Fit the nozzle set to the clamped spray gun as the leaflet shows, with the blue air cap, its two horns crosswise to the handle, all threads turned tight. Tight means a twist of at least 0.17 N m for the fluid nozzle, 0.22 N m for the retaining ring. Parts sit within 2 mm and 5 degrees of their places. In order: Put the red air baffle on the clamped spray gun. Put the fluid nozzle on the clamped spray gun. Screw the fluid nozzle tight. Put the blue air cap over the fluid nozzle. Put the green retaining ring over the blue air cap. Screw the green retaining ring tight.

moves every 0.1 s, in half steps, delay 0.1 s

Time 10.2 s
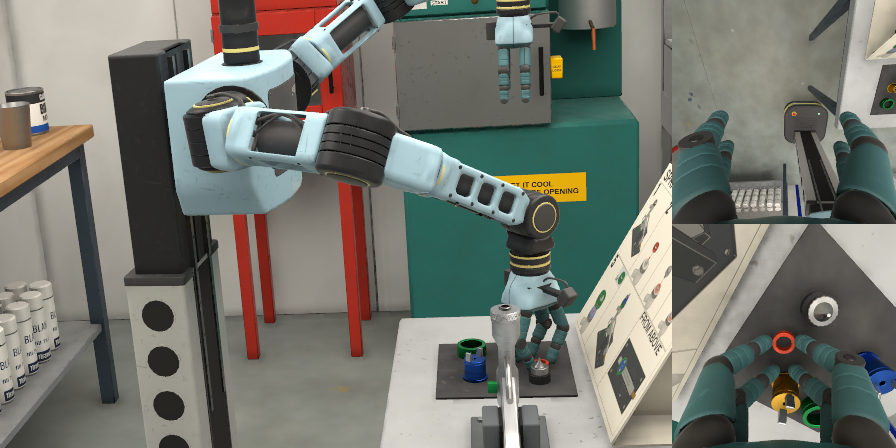C516 R562664642500600500415500447022t519481631i519519632m481511631r481489631e501573612 L576583754500600500483500402112t519566631i519434631m481434631r481566631e521540807

Rm500494500r500506500
R498502500t500502500i500496499m500498499r500502499
Rt500503499i500494498m500497498r500503498
Rt500504499i500493498m500497498r500503498
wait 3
R498498500
R498492500
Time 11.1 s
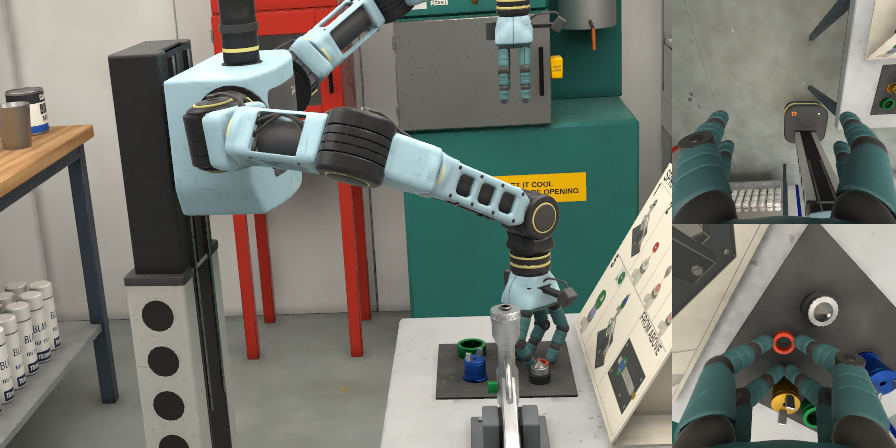C516 R562664642500600500415500447020t519481631i519518631m481507631r481493631e501573612 L576583754500600500483500402112t519566631i519434631m481434631r481566631e521540807

R498482500
R498468500
R498444500
R496416499
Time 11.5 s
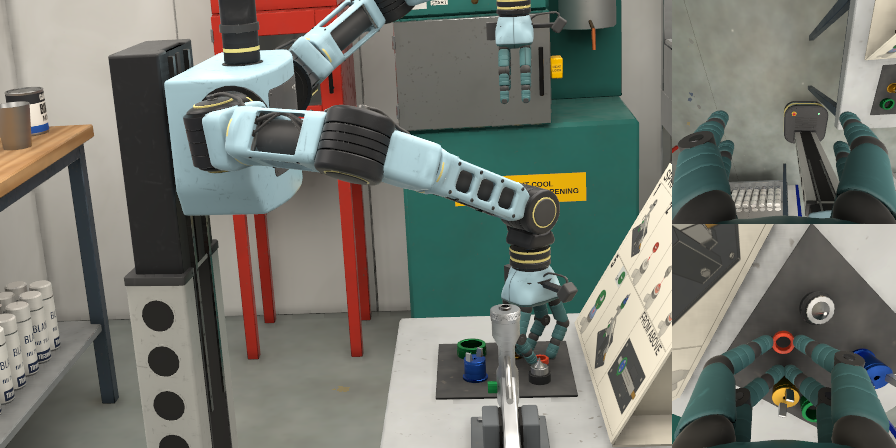C516 R562660642500600500415500447020t519481631i519517631m481507631r481493631e500571611 L576583754500600500483500402112t519566631i519434631m481434631r481566631e521540807

R495384495
R491358487
R485348466m500497499r500503499
R474352442t500501500
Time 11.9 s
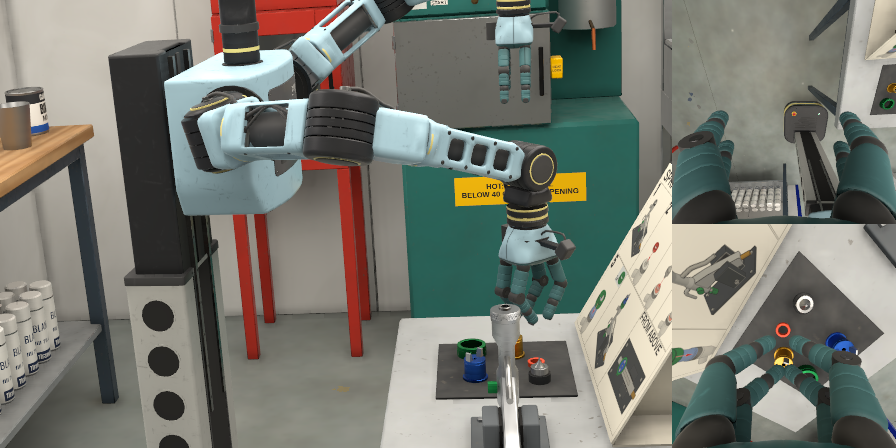C516 R561637639501600500415501447012t519484630i519512630m481507631r481493631e494563608 L576583754500600500483500402112t519566631i519434631m481434631r481566631e521540807

R470384431t500503500i500498501m500497500r500503500
R476428450
R487468474t500503500i500498501
Rt500503501i500496501
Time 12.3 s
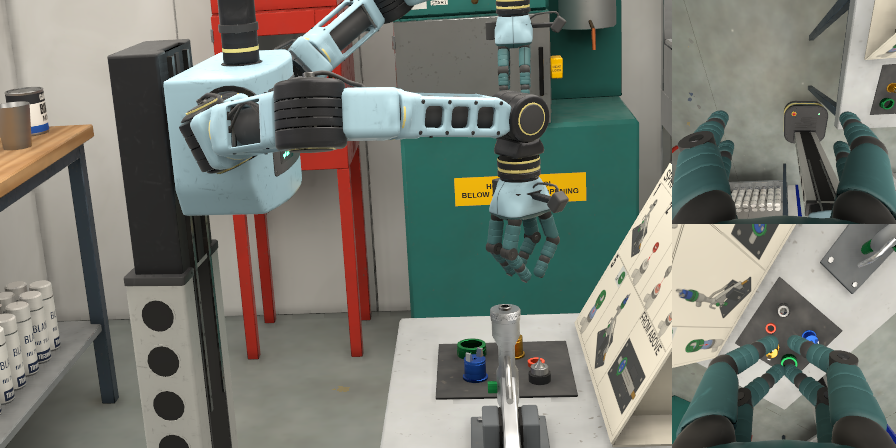C516 R558625631501600500415501447008t519487630i519511631m481507632r481493632e487560603 L575583754500600500483500402112t519566631i519434631m481434631r481566631e521540807

Rt500503500i500496500
R498498500t500504500i500495500
Rt500505500i500495500
R498500502500504500500t500493500i500509500m500510499r500490499
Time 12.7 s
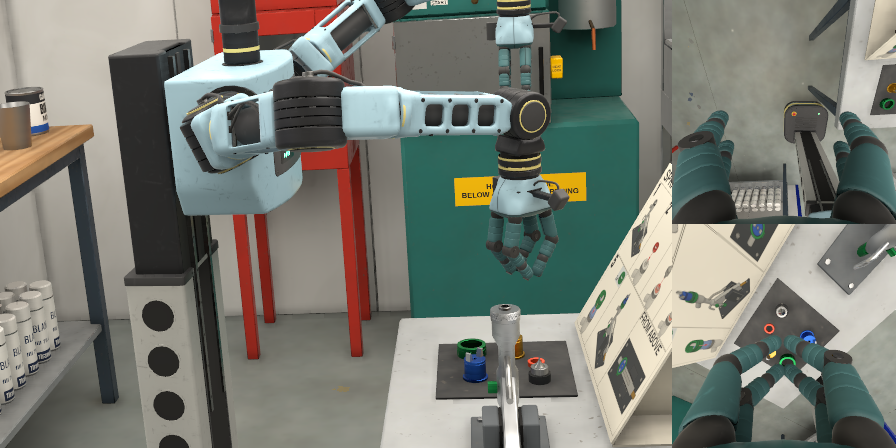C516 R558625631500600500415500447000t519491631i519506631m481507632r481493632e487560603 L576583754500600500483500402112t519566631i519434631m481434631r481566631e521540807

R505502505500516500500t500486500i500517500m500516499r500484499
R513506512500538500500t500486500
R522512518500574500500
R527518523500604500500m500505500r500495500
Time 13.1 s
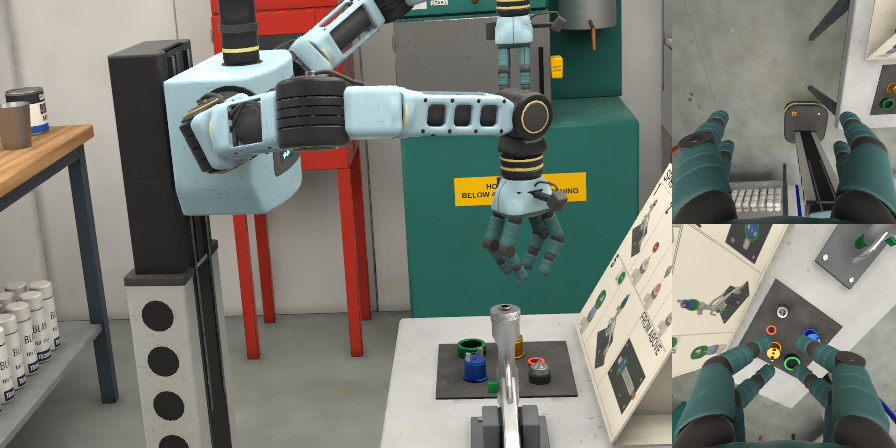C516 R560626632500600500407500463027t519478631i519521631m481521631r481479631e489560605 L576583754500600500483500402112t519566631i519434631m481434631r481566631e521540807

R529524523500626500500
R527530521500632498500e534500528
R522536518500634498500e532500526
R517540515500636498500
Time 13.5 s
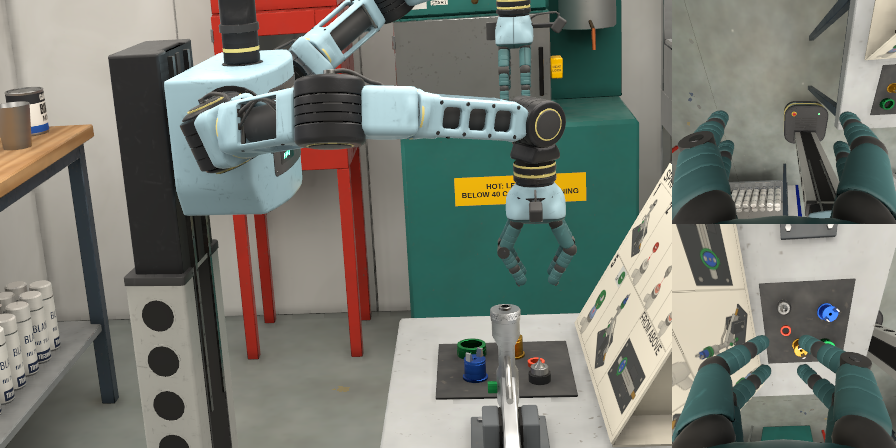C516 R564630636500600500406500533030t519477631i519523631m481523631r481477631e494560609 L576583754500600500483500402112t519566631i519434631m481434631r481566631e521540807

R513542512500636500500
R510544508500636500500
R507546505500636500500
R505546503500636498500
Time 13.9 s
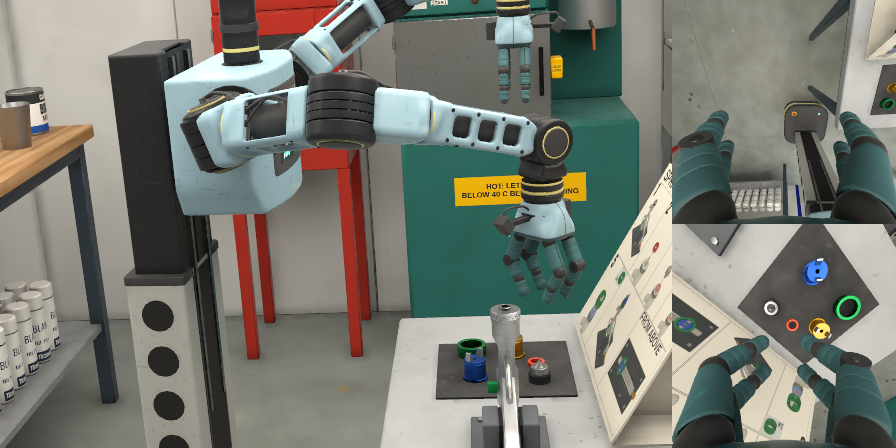C516 R567638637499600500455500589030t519477631i519523631m481523631r481477631e498561611 L576583754500600500483500402112t519566631i519434631m481434631r481566631e521540807

R503548504500636498500e517510515
R501544504500628498500
R500538502500604500500
R498530502500574500500e507522503
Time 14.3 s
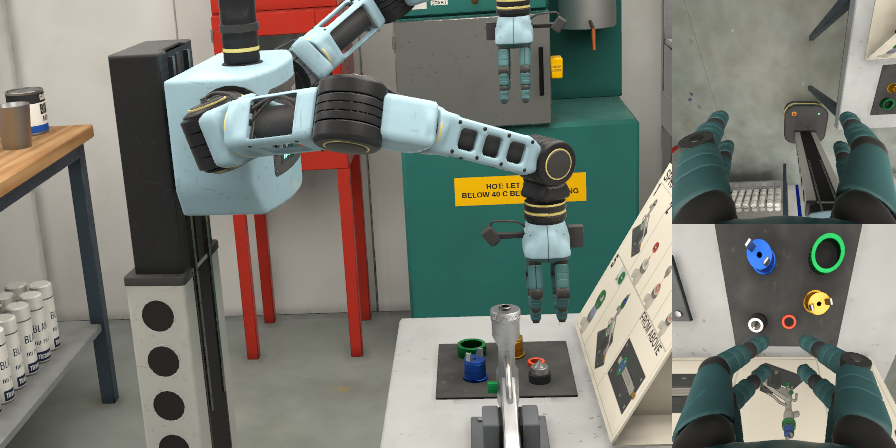C516 R568646638500600500530500596030t519477631i519523631m481523631r481477631e500563613 L576583754500600500483500402112t519566631i519434631m481434631r481566631e521540807

R498520500500542500500
R498512500500522500500
hold
R498502500
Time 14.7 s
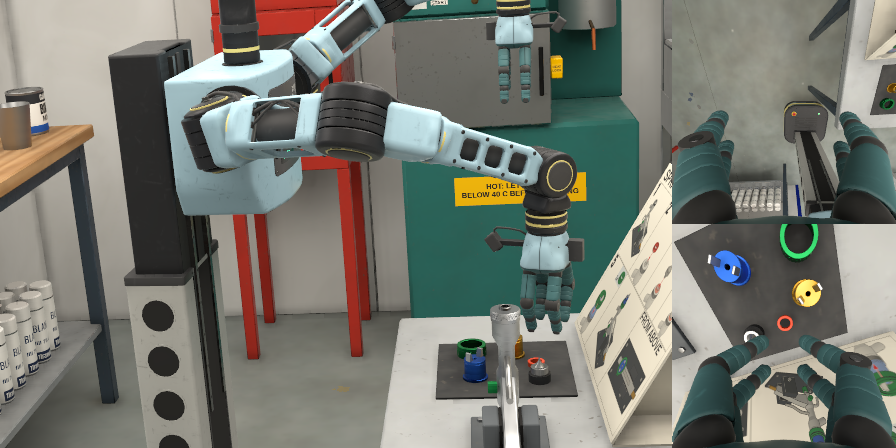C516 R567648638499600500542501591030t519477631i519523631m481523631r481477631e500565613 L576583754500600500483500402112t519566631i519434631m481434631r481566631e521540807

hold
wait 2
R496508503500496498500
R496522503500494498500
R497546505500492498500
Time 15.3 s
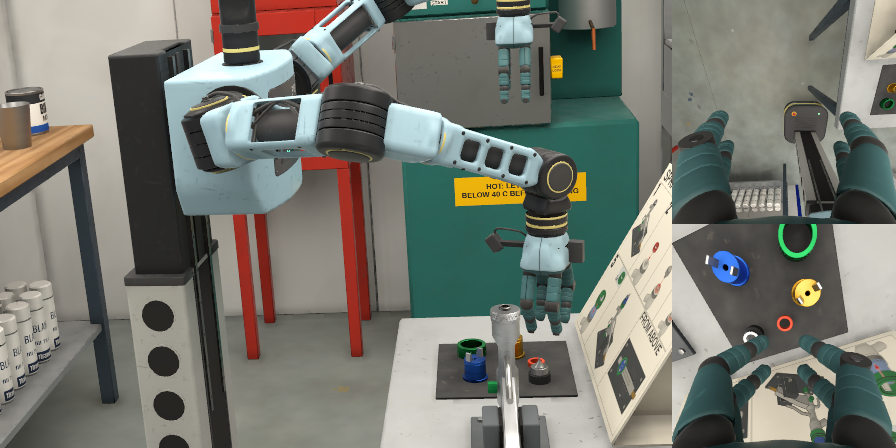C516 R567649638500600500542501591030t519477631i519523631m481523631r481477631e500566613 L576583754500600500483500402112t519566631i519434631m481434631r481566631e521540807

R496564503500492500500
R496564503
R496552501
R498530500502498498500
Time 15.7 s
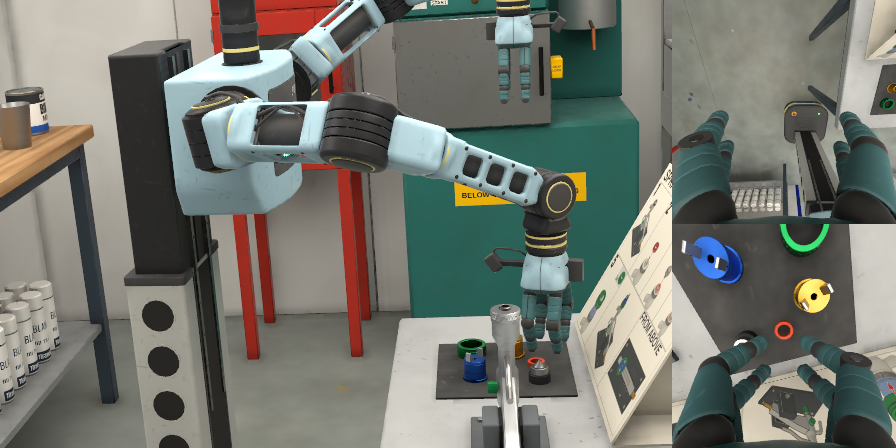C516 R567658638499600500538501592030t519477631i519523631m481523631r481477631e502571615 L576583754500600500483500402112t519566631i519434631m481434631r481566631e521540807

R498514500
hold
R498502500
hold
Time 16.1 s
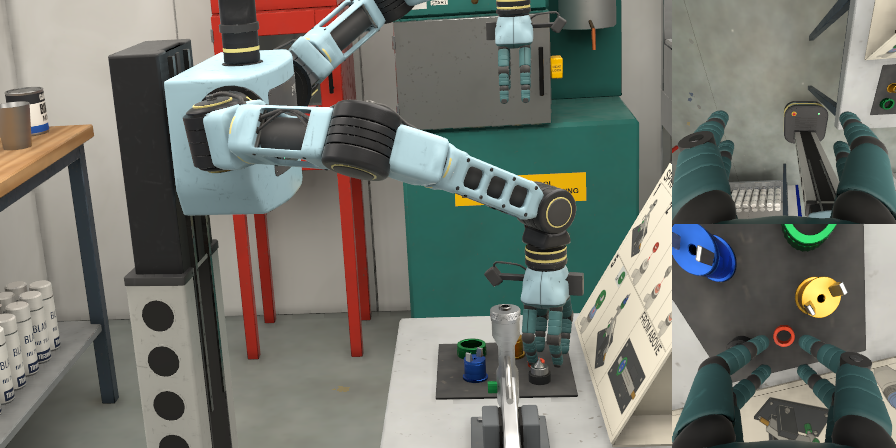C516 R567661638500600500538500593030t519477631i519523631m481523631r481477631e502572615 L576583754500600500483500402112t519566631i519434631m481434631r481566631e521540807

hold
hold
hold
R496502501
R498506500
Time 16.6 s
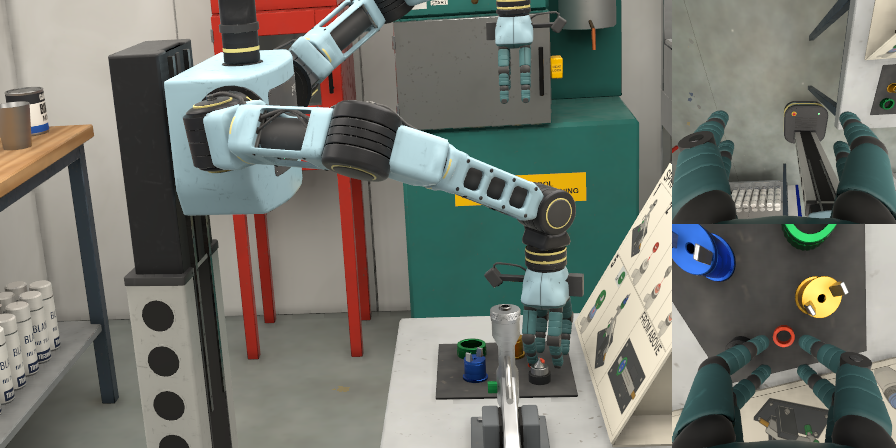C516 R567662638500600500538500593030t519477631i519523631m481523631r481477631e503572615 L576583754500600500483500402112t519566631i519434631m481434631r481566631e521540807

R498510500
R498512500
R498512500
R498510500t500505500i500495500m500495500r500505500
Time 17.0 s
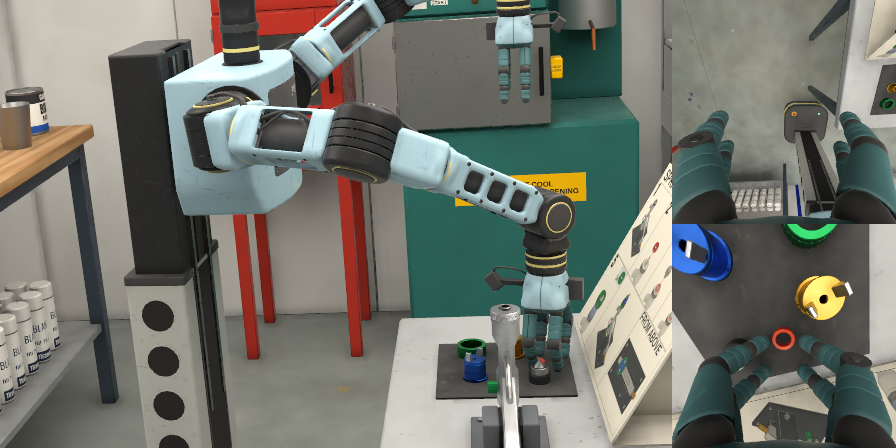C516 R567664638500600500538500593030t519477631i519523631m481523631r481477631e503573615 L576583754500600500483500402112t519566631i519434631m481434631r481566631e521540807

hold
Rt500505500i500495500
R498502500t500505500i500495500m500495500r500505500
Rt500506500i500495500m500495500r500505500
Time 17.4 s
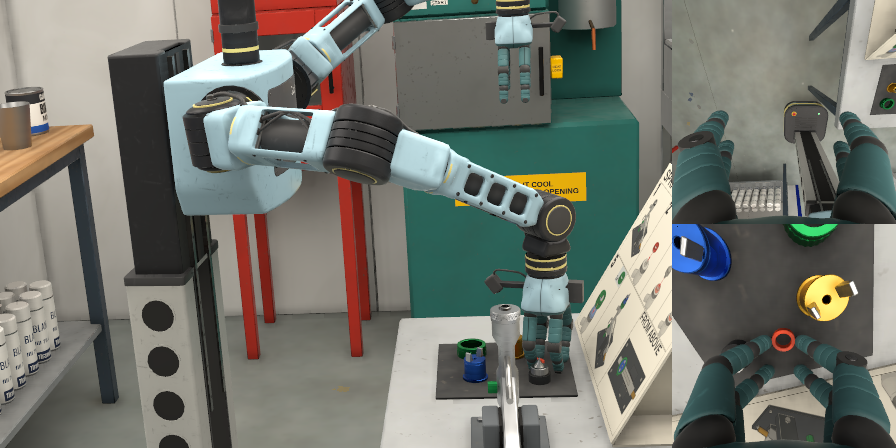C516 R567664638500600500538500593023t519480632i519519631m481518631r481482631e503573615 L575583754500600500483500402112t519566631i519434631m481434631r481566631e521540807

Rt500501500i500500499
R498504502500500500500i500500499m500495500r500505500
Rm500495500r500505500
R498502500
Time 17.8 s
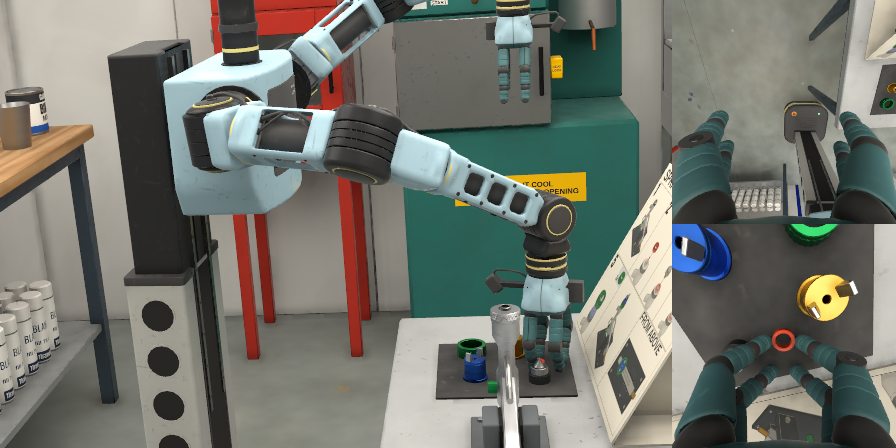C516 R567664638500600500538500593023t519480632i519519631m481512631r481488631e503573616 L575583754500600500483500402112t519566631i519434631m481434631r481566631e521540807

Rm500495500r500505500
Rm500495500r500505500
Ri500501500
Rm500495500r500505500
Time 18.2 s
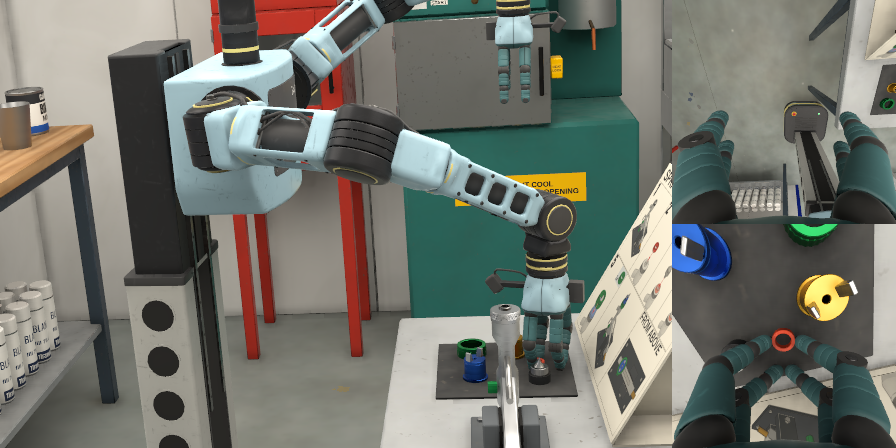C516 R567664638500600500538500593023t519480632i519519631m481508631r481492631e503573616 L576583754500600500483500402112t519566631i519434631m481434631r481566631e521540807

Rt500504499i500496499m500497499r500503499
R498504500t500505499i500495499
Rm500497498r500503498
Ri500495499
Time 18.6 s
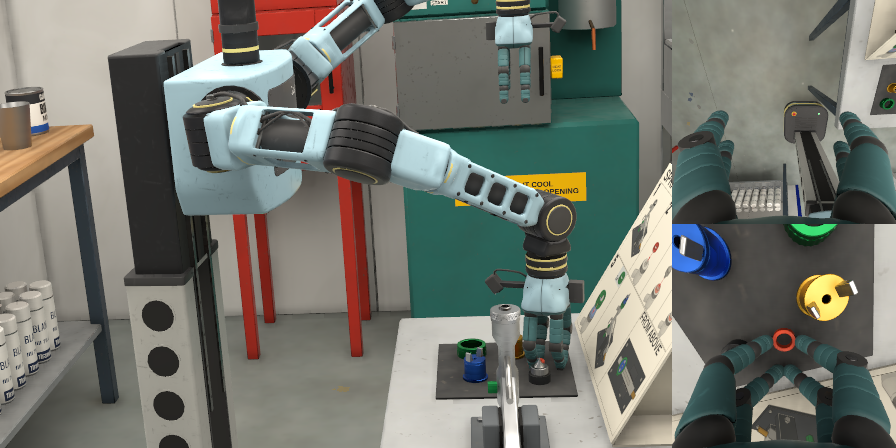C516 R568664638500600500538500593021t519482631i519519631m481507631r481493631e503573615 L575583754500600500483500402112t519566631i519434631m481434631r481566631e521540807

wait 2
R496498501
R496494501
R496484501
R498468500
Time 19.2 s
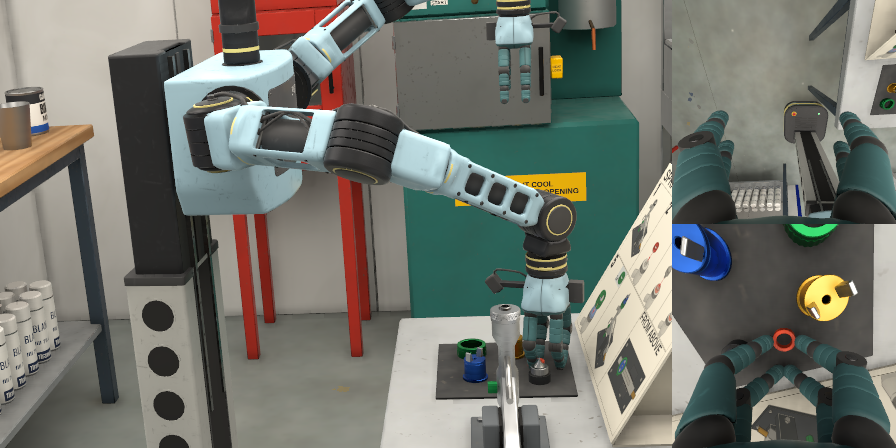C516 R567664638500600500538500593021t519482631i519519631m481507631r481493631e503573615 L576583754500600500483500402112t519566631i519434631m481434631r481566631e521540807

R498442500
R498414500
R497380495
R495354485
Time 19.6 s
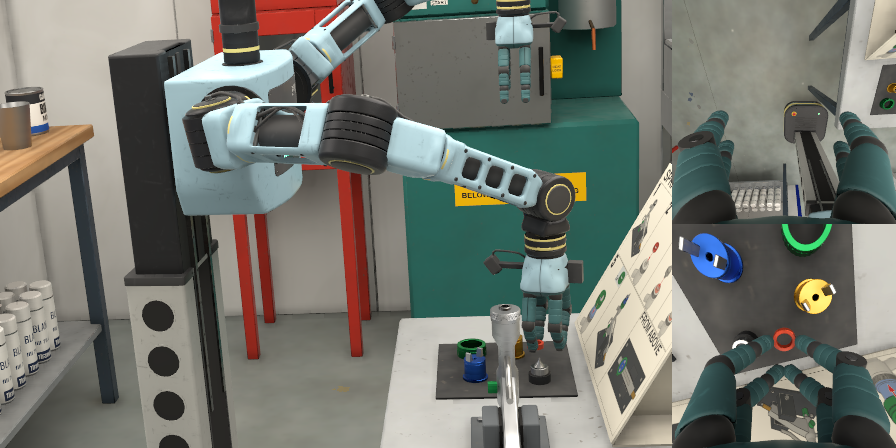C516 R567652638501600500538500593021t519482631i519519631m481507631r481493631e500567613 L576583754500600500483500402112t519566631i519434631m481434631r481566631e521540807

R488346460
R478350433
R470370400
R465388376
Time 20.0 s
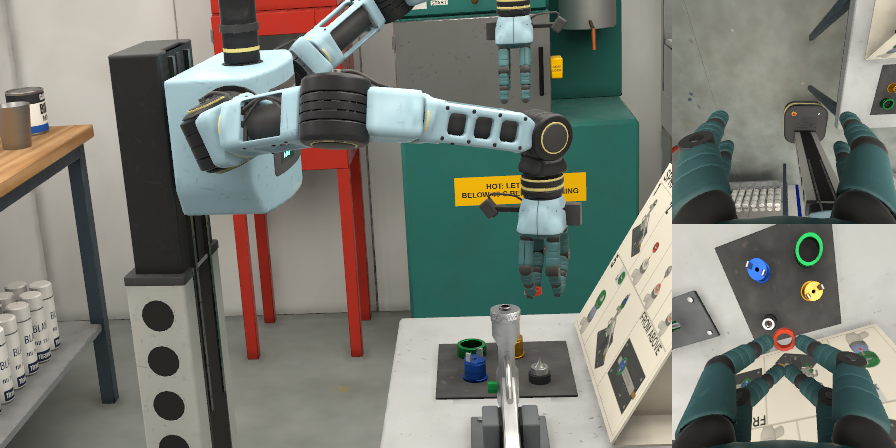C516 R565628629501600500538500593021t519482631i519519631m481507631r481493631e492559607 L576583754500600500483500402112t519566631i519434631m481434631r481566631e521540807

R462404361e440480465
R461412355e447484472
R458416353
R458422353
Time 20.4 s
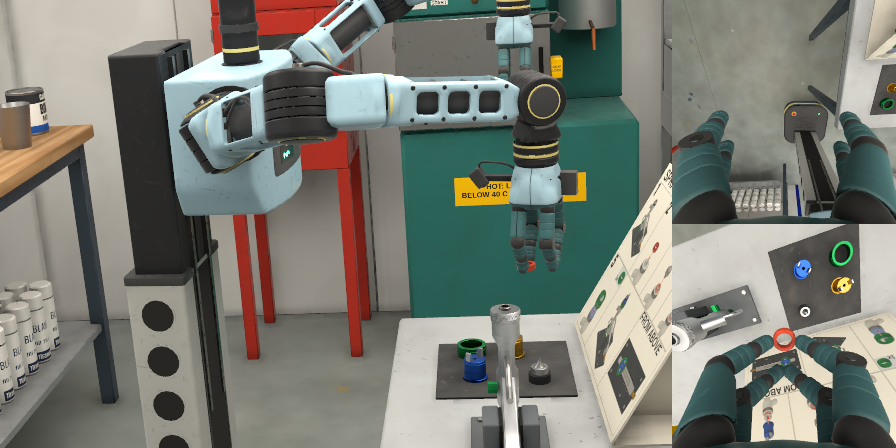C516 R559613606501600501538499593021t519482631i519519631m481507631r481493631e482556601 L576583754500600500483500402112t519566631i519434631m481434631r481566631e521540807

R460442359
R462468371
R469502398
R478526429
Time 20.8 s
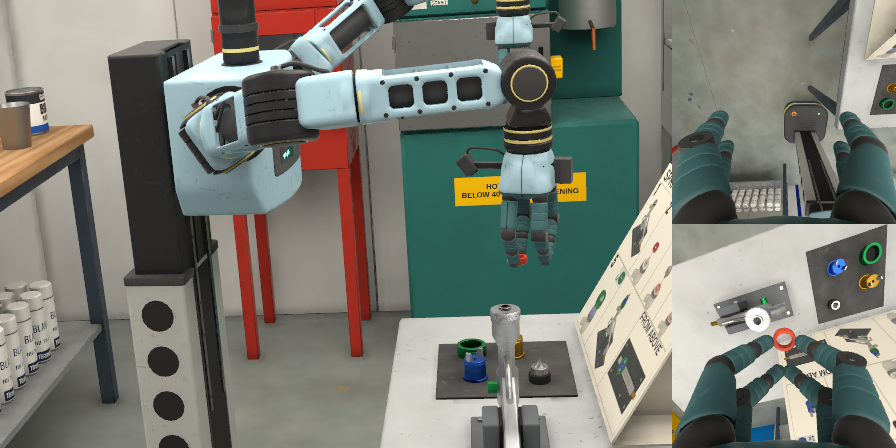C516 R553606585501600501538499593021t519482631i519519631m481507631r481493631e478557599 L575583754500600500483500402112t519566631i519434631m481434631r481566631e521540807

R486534460
R492530479
R496518493
hold
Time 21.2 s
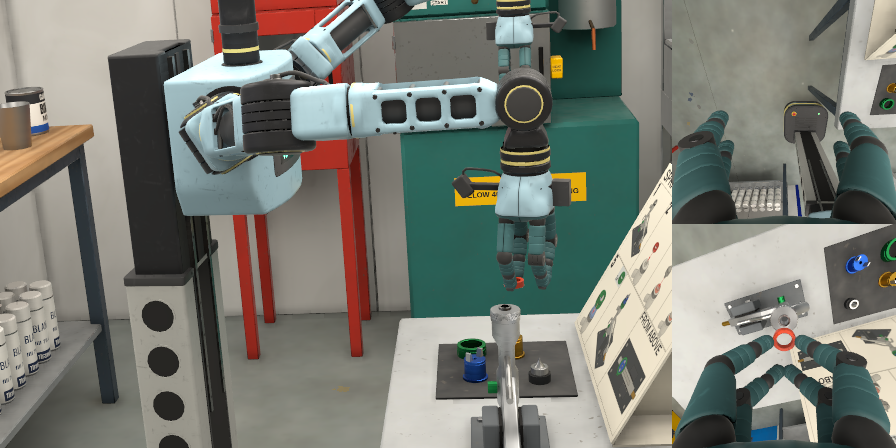C516 R552611580500600500538500593021t519482631i519519631m481507631r481493631e477559598 L576583754500600500483500402112t519566631i519434631m481434631r481566631e521540807

hold
hold
R496500503
hold
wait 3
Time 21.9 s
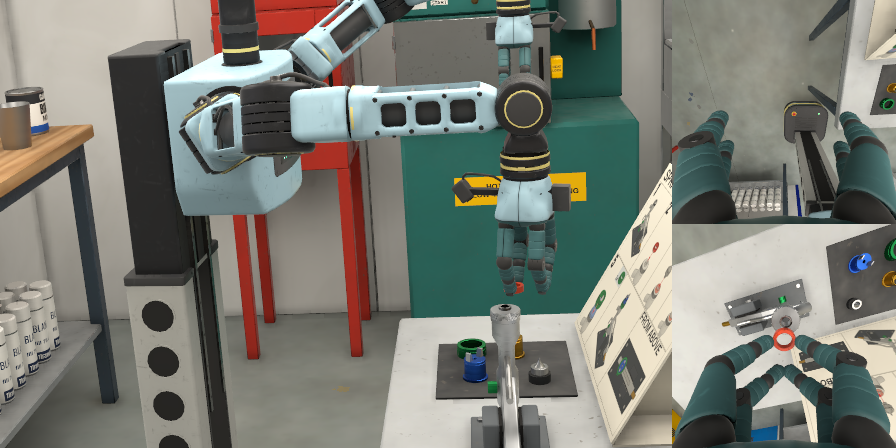C516 R552612580500600500538500593021t519482631i519519631m481507631r481493631e477559598 L576583754500600500483500402112t519566631i519434631m481434631r481566631e521540807

hold
hold
R498498502
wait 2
R497500505
R493502505
R491506506
R489508506
R489508506
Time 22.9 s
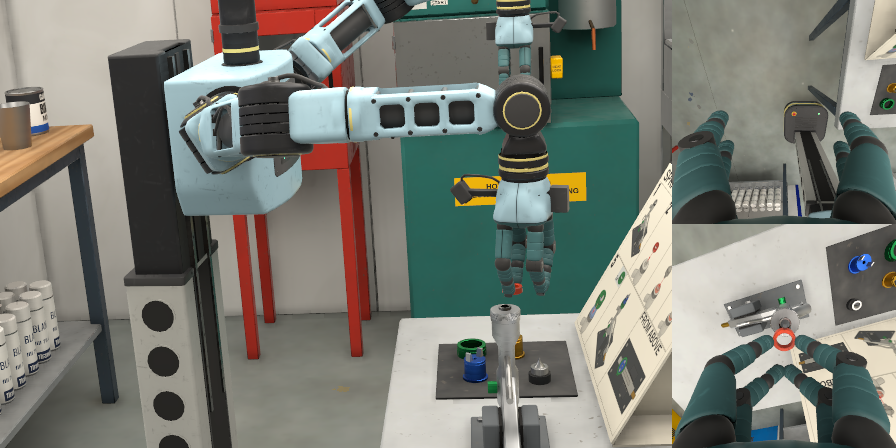C516 R551613580500600500538500593021t519482631i519519631m481507631r481493631e476560598 L576583754500600500483500402112t519566631i519434631m481434631r481566631e521540807

R489508506
R491508506
R491510506
R491510506
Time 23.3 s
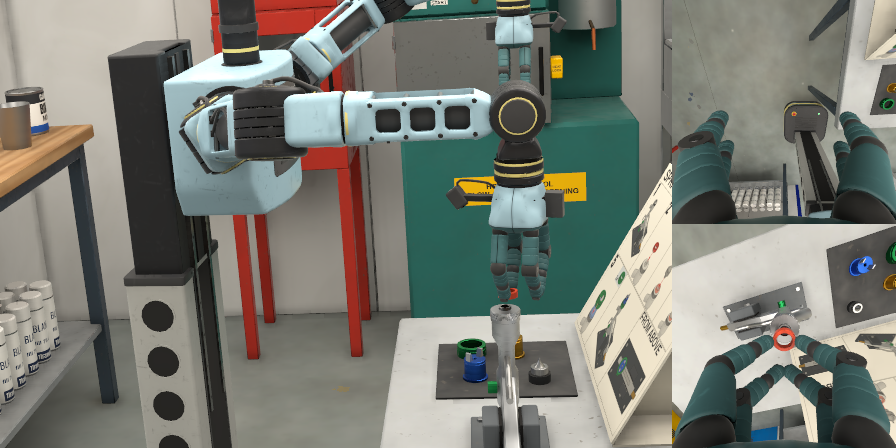C516 R550615581500600500538500593021t519482631i519519631m481507631r481493631e474560597 L576583754500600500483500402112t519566631i519434631m481434631r481566631e521540807

R493512505
R495512505
R496512503
R496512503
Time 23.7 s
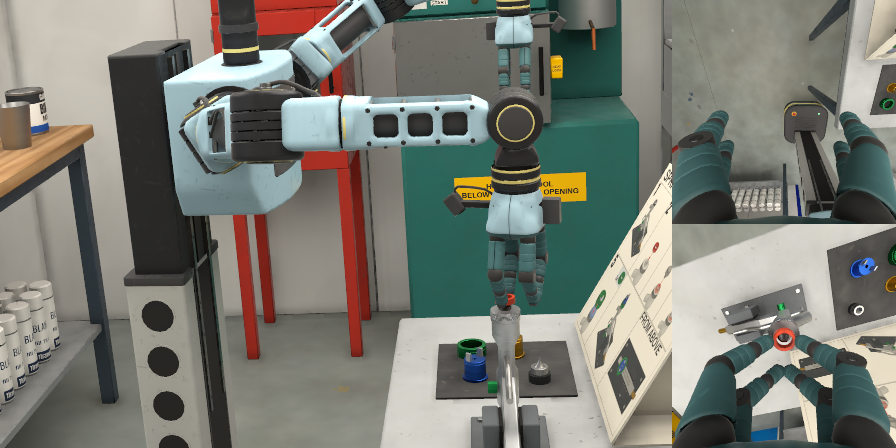C516 R549617582500600500538500593021t519482631i519519631m481507631r481493631e473561596 L576583754500600500483500402112t519566631i519434631m481434631r481566631e521540807

R496512501
R498510502
hold
hold
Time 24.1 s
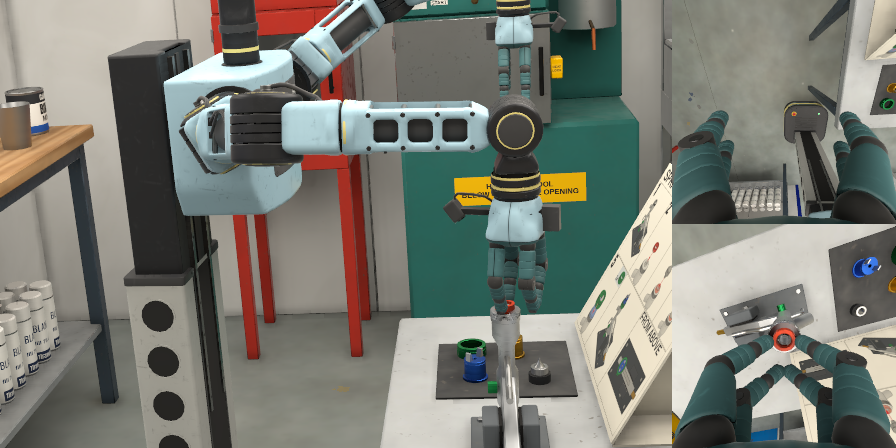C516 R549619582500600500538500593021t519482631i519519631m481507631r481493631e473562596 L575583754500600500483500402112t519566631i519434631m481434631r481566631e521540807

hold
Rt500501499i500497499m500499499r500501499
Rt500501500i500501500m500501500r500501500
Rt500498500i500502500m500502500r500498500
Rt500496500i500505500m500504500r500496500
Rt500492500i500508500m500514500r500486500
R496498501i500506500m500514500r500485500
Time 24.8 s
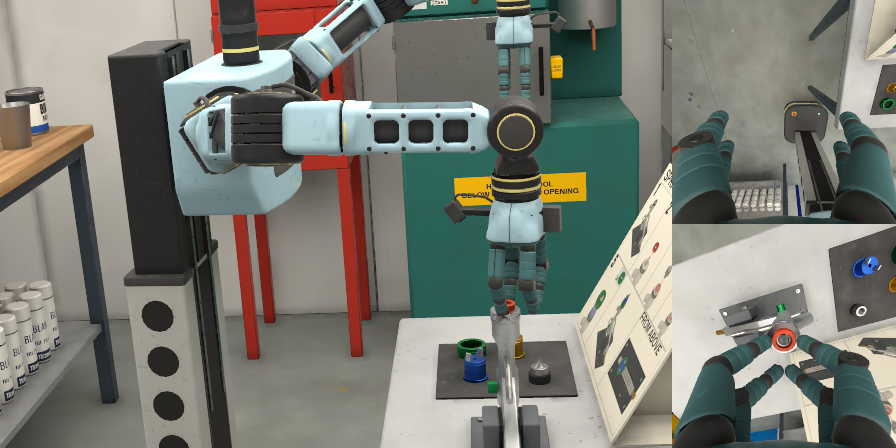C516 R549619582500600500538500593032t519476631i519525631m481514631r481486631e473562596 L576583754500600500483500402112t519566631i519434631m481434631r481566631e521540807

Rt500499500i500501500
Ri500497500m500506500
R498492502i500497500
R498480502
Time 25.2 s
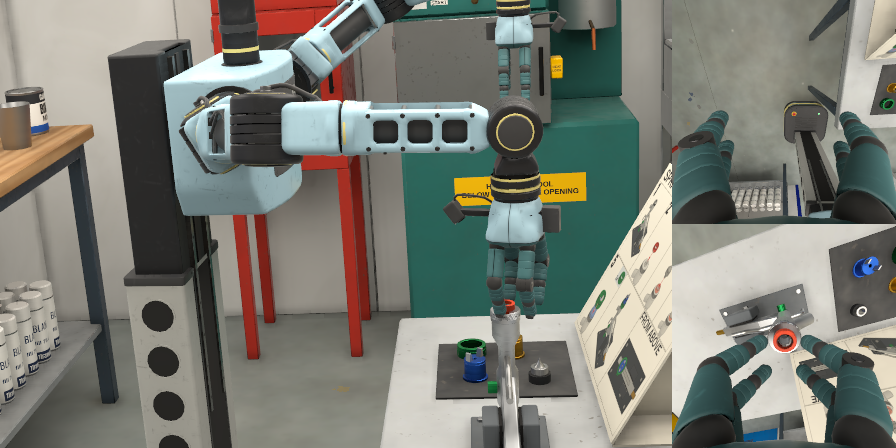C516 R549619581500600500538500593031t519476631i519524631m481522631r481477631e473562596 L575583754500600500483500402112t519566631i519434631m481434631r481566631e521540807

R500468512500492500500t500499500i500501500m500502500r500499500
R504458528500478500500t500499500i500501500e505480507
R510462559500448500500
R520476598500412500500
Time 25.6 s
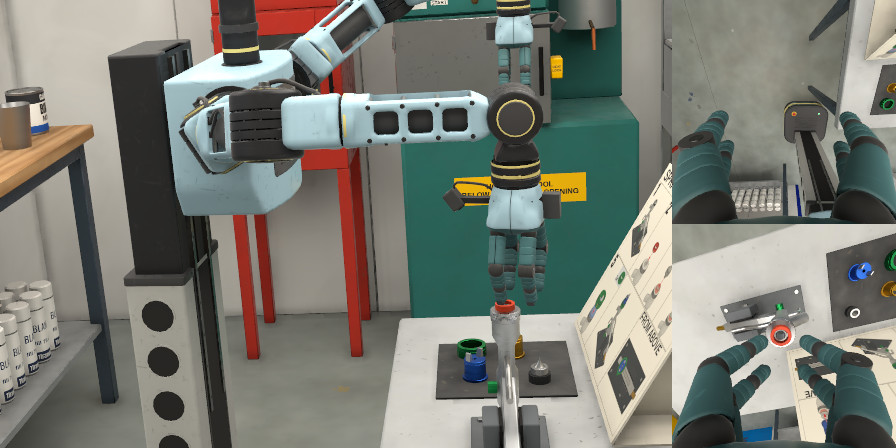C516 R550614585500600500528500596032t519476631i519524631m481524631r481477631e473560597 L575583754500600500483500402112t519566631i519434631m481434631r481566631e521540807

R527496627500382500500
R531516643500366500500
R529540643500360500500e543498520
R527564635502358500500e549506523
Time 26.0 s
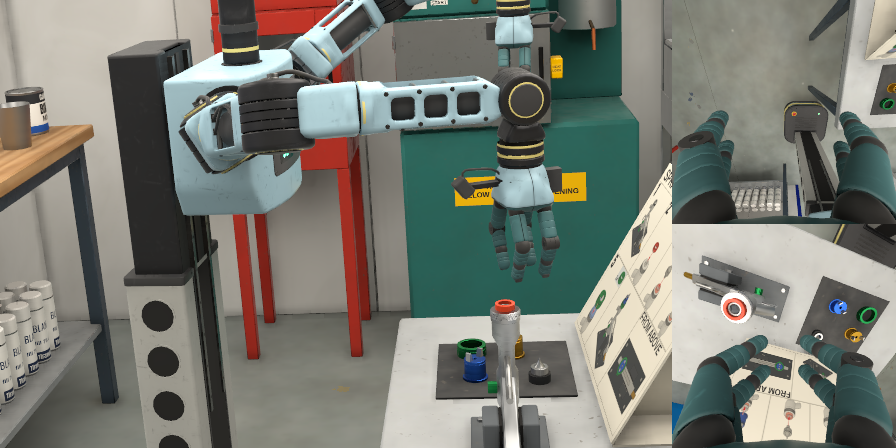C516 R555615606500600499460501592033t519476631i519524631m481524631r481476631e478558599 L576583754500600500483500402112t519566631i519434631m481434631r481566631e522540807

R522586622502356500500e549514523
R520606608502356500500
R517620593502356500500
R515632575502356500500
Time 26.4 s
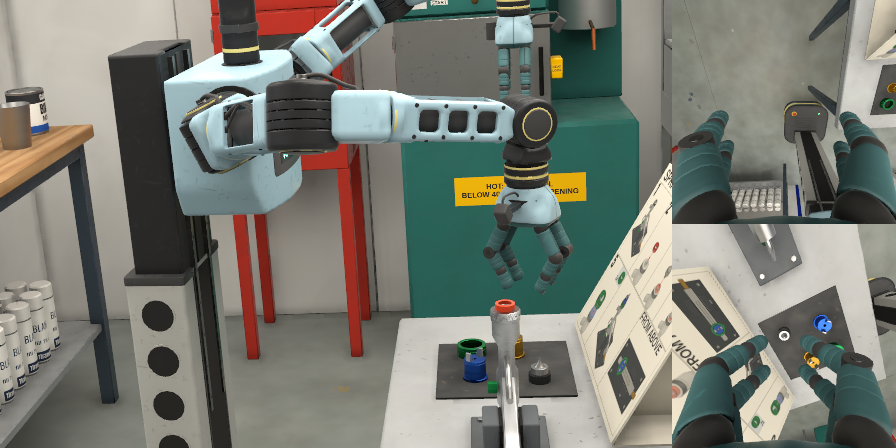C516 R559630624499600500406500535033t519476631i519524631m481524631r481476631e487562603 L576583754500600500483500402112t519566631i519434631m481434631r481566631e521540807

R509630553502372500500
R505614534502400498500
R499588516502432498500
R497560507502462498500
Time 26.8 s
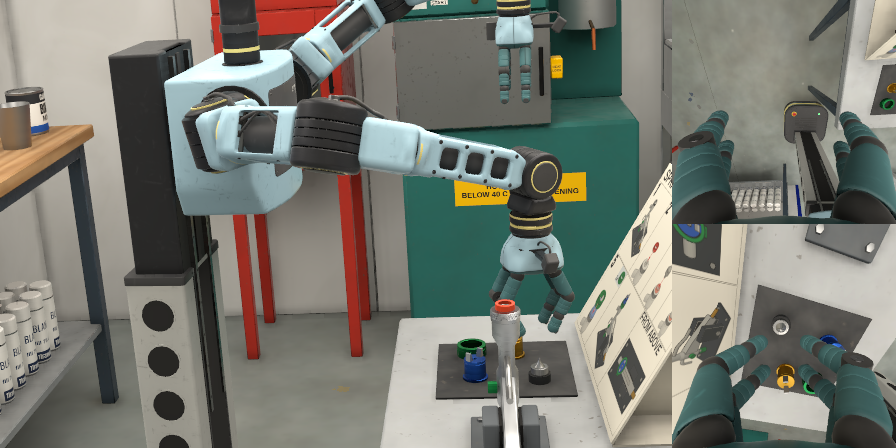C516 R561649631499600500404499474033t519476631i519524631m481524631r481476631e493569606 L576583754500600500483500402112t519566631i519434631m481434631r481566631e521540807

R496538503500482498500
R498520500500494498500
hold
hold
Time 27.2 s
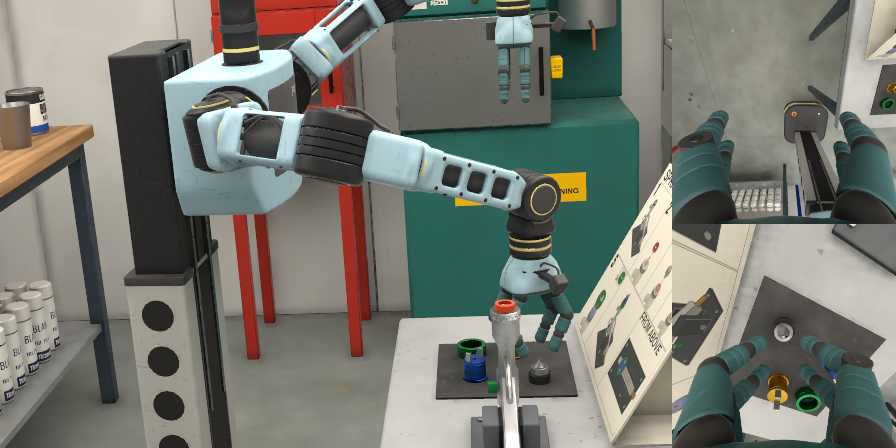C516 R561654631500600500406500466033t519476631i519524631m481524631r481476631e493571606 L576583754500600500483500402112t519566631i519434631m481434631r481566631e521540807

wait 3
R498500500
R498504500
R496508503
R496512503
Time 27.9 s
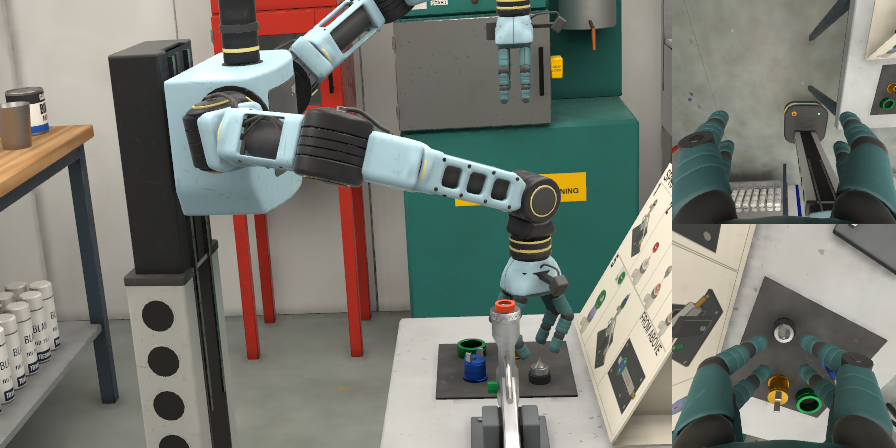C516 R561655631500600500406500466033t519476631i519524631m481524631r481476631e493572606 L576583754500600500483500402112t519566631i519434631m481434631r481566631e521540807

R496514503
R498514500
R498514500
R498512500
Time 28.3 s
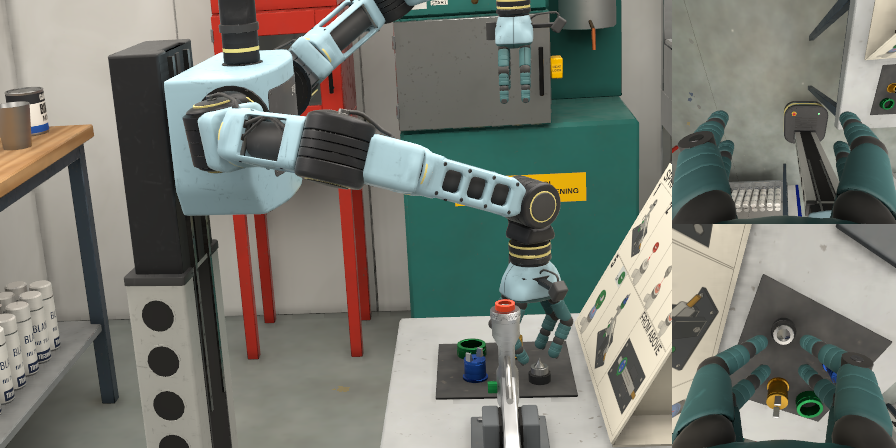C516 R560657631500600500406500466033t519476631i519524631m481524631r481476631e494573606 L576583754500600500483500402112t519566631i519434631m481434631r481566631e521540807

R498512500e507500507
R498514500
R498514500
R498512500
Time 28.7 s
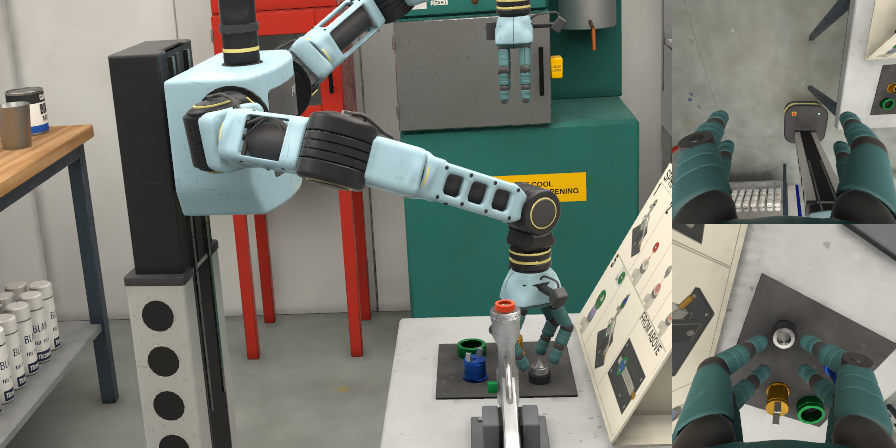C516 R560660631500600500406500466033t519476631i519524631m481524631r481476631e495573607 L576583754500600500483500402112t519566631i519434631m481434631r481566631e521540807

R498508500
hold
R498502500
hold
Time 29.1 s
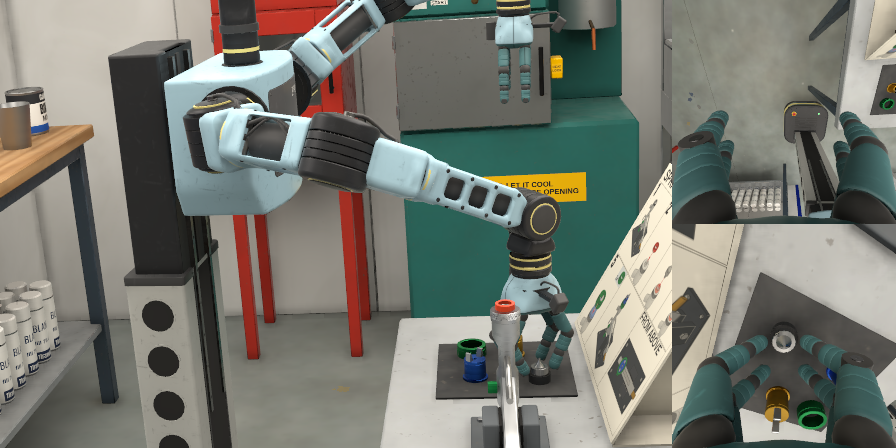C516 R560661631500600500406500466033t519476631i519524631m481524631r481476631e495573607 L576583754500600500483500402112t519566631i519434631m481434631r481566631e521540807

hold
hold
Rt500506500i500495500m500495500r500504500
hold
Rt500506500i500495500r500504500
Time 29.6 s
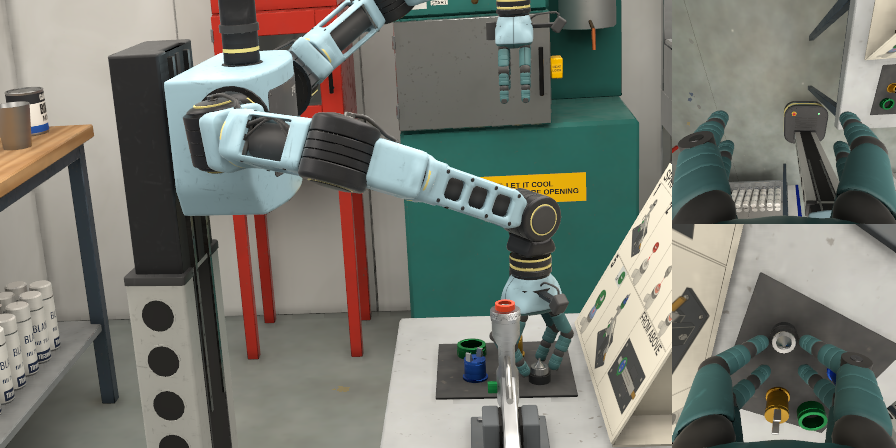C516 R560661631500600500406500466026t519479631i519522631m481521631r481479631e495574607 L576583754500600500483500402112t519566631i519434631m481434631r481566631e521540807

Rt500505500i500495500m500495500r500504500
Rt500501500i500495500m500496500r500504500
Ri500500499m500496500r500504500
Rt500507498i500491497m500494498r500506498
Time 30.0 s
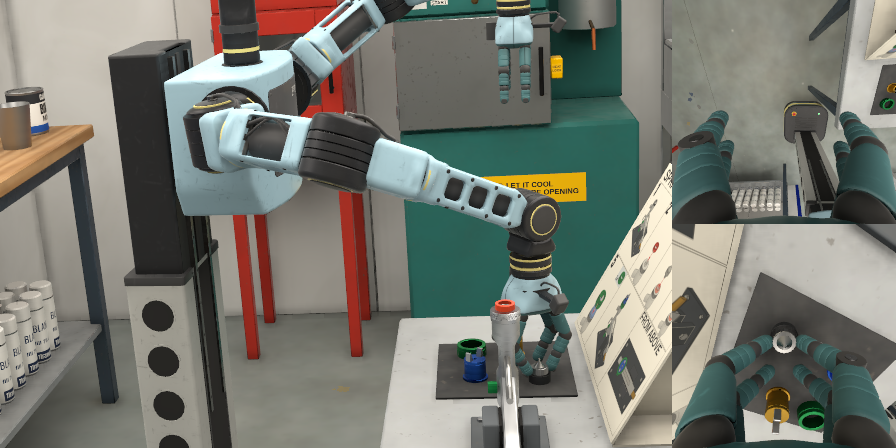C516 R560661631500600500406500466023t519481632i519520632m481517631r481483631e495574607 L576583754500600500483500402112t519566631i519434631m481434631r481566631e521540807

Rt500513495i500483493m500487494r500513494
Rt500517493i500477490m500481491r500519491
R498496500t500515494i500478491m500485493r500515493
R496492501m500492496r500508496
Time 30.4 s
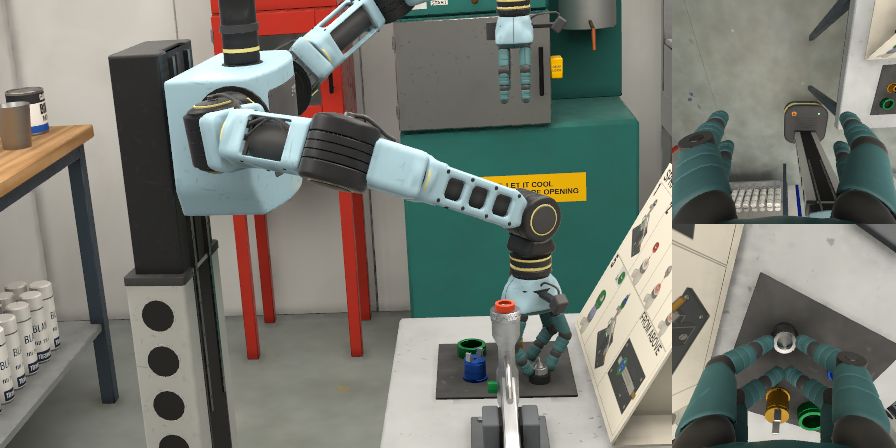C516 R561661631500600500406500466019t519484631i519519631m481506626r481494626e495574607 L576583754500600500483500402112t519566631i519434631m481434631r481566631e521540807

R496482501m500493497r500506497
R498470500t500513495i500479492m500494498r500506498
R498444500
R498416500500498500500i500480492
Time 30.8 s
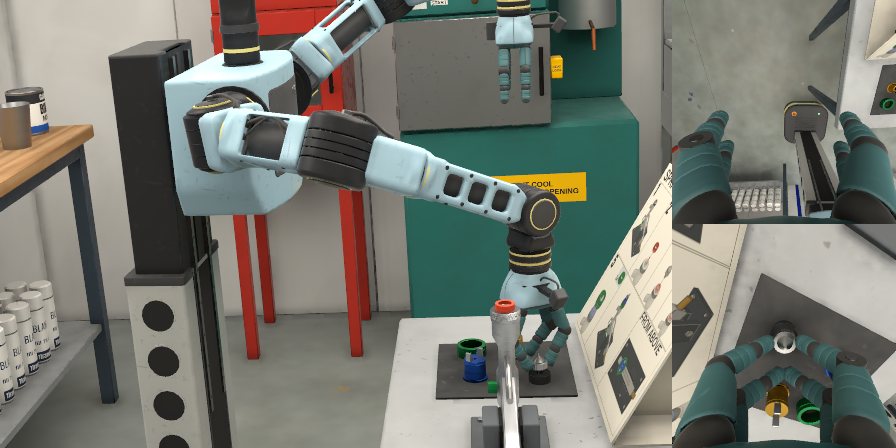C516 R560657631500600500406500466019t519484631i519519631m481506627r481494627e494572606 L576583754500600500483500402112t519566631i519434631m481434631r481566631e521540807

R497382496500484500500t500512496m500495498r500505498
R493358487500464500500i500481493
R487348464500428500500t500511496i500482493m500496498r500504498
R476352440500394502500r500503499e453458477
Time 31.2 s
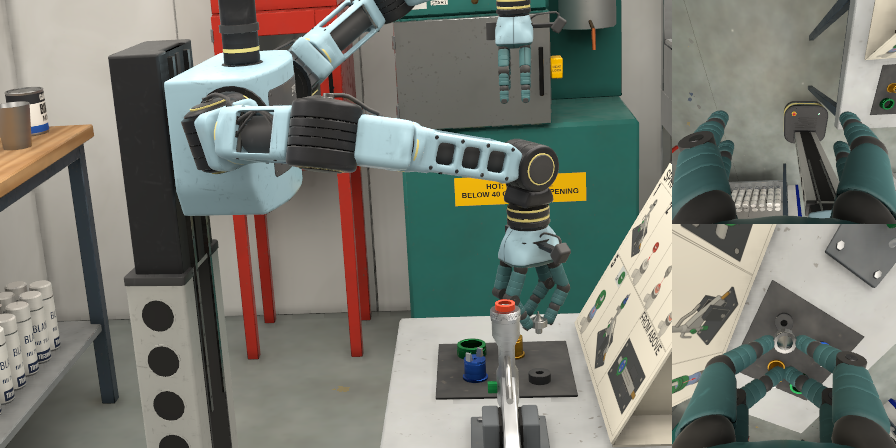C516 R560637629501600500413501451019t519484631i519519631m481506627r481494627e489565603 L576583754500600500483500402112t519566631i519434631m481434631r481566631e521540807

R465368409500370502500t500510497i500483494m500497499e441470471
R457386386498358502500m500498499r500502499e441480471
R452404371498356502500i500484494e439492471
R450414361498354500500e442496475
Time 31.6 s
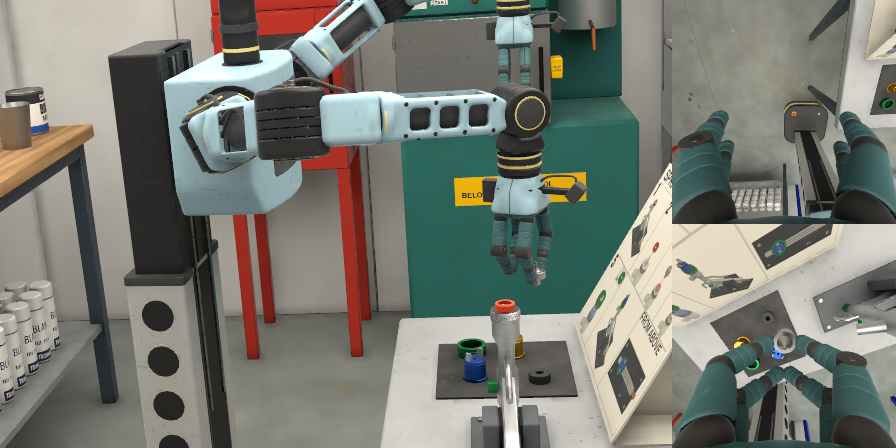C516 R554617613500600500469500405019t519483631i519519631m481506627r481493627e478561598 L576583754500600500483500402112t519566631i519434631m481434631r481566631e521540807

R449418357498354502500t500510497i500485495m500499499r500501499
R449422357498354500500t500509497
R451444365498354502500i500486495m500499500r500501500
R453470377498358502500m500499500
